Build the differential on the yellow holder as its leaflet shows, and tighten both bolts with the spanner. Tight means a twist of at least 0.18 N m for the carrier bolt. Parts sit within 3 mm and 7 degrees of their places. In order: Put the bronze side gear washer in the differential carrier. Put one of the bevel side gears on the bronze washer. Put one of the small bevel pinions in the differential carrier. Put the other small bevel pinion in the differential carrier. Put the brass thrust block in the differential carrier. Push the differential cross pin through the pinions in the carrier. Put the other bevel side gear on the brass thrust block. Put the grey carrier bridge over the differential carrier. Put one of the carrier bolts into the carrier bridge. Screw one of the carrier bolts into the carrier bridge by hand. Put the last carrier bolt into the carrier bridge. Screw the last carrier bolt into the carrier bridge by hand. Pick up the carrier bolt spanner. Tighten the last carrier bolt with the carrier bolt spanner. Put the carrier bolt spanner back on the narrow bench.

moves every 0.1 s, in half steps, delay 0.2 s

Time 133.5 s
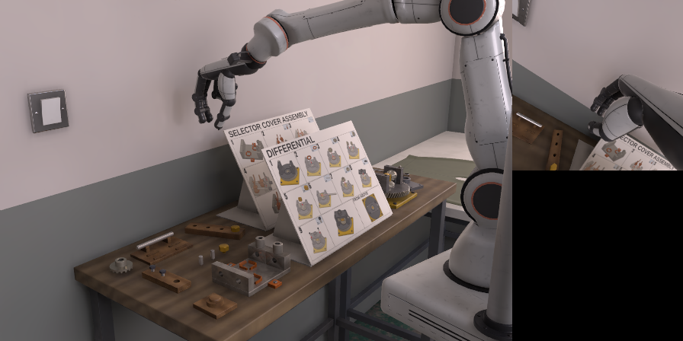C517 R466571586482597517427475563024t521544677i533589678m509589678r486557594l470556585e594506510

R413520450498498499500
R424544456498498499500
R447570467498500499500
R472592480
R494602494
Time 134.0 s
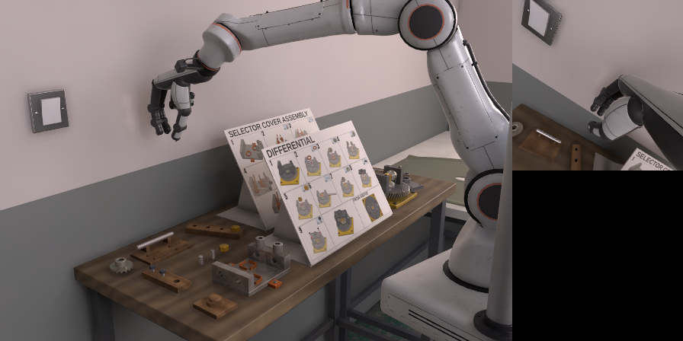C517 R443578572485598514426479564024t521544677i533589678m509589678r486557594l470556585e576513512

R504606500
R506606501
R506610501
R504586500
R505542498500500500500
